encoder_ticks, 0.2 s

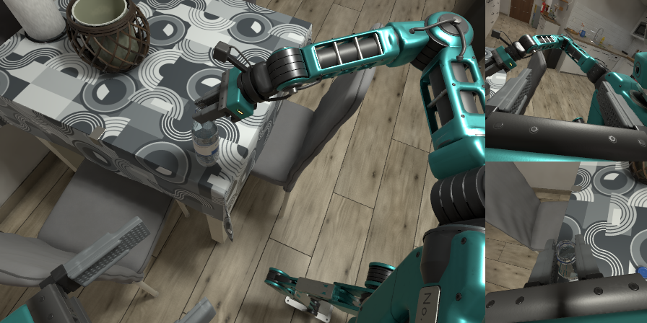R joints 104 73 -104 116 -110 43 32, 536 -270 205, 71 28 -64, 36 -93 0, 27. L joints 66 28 -27 95 -45 79 -26, 386 45 432, -37 -92 -7, -91 35 21, 94. Torso joints 106. Camera 318 51 716, 15 -43 -89, -91 -41 4
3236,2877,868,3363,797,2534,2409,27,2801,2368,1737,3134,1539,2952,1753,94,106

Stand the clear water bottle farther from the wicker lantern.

3235,2876,869,3363,793,2535,2414,21,2801,2368,1737,3134,1539,2952,1753,94,107
